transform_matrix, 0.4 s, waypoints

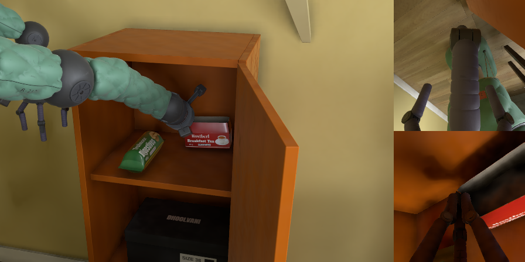R 751 -407 77, 88 4 -47, 2 -100 -4, 7. L 486 -95 111, 0 0 -100, 0 -100 0, 102. Camera -387 -696 521, 90 20 -38, 22 -97 1
right matrix: 0.470 0.019 0.883 0.751 -0.030 -0.999 0.038 -0.407 0.882 -0.044 -0.469 0.077; gripper: 0.007
left matrix: 1.000 -0.001 -0.003 0.486 0.000 -1.000 0.002 -0.095 -0.003 -0.002 -1.000 0.111; gripper: 0.102

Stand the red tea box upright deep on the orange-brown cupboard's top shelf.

right matrix: 0.466 0.020 0.884 0.693 -0.024 -0.999 0.035 -0.425 0.884 -0.038 -0.465 0.090; gripper: 0.006
left matrix: 1.000 -0.001 -0.001 0.486 -0.001 -1.000 0.001 -0.095 -0.001 -0.001 -1.000 0.112
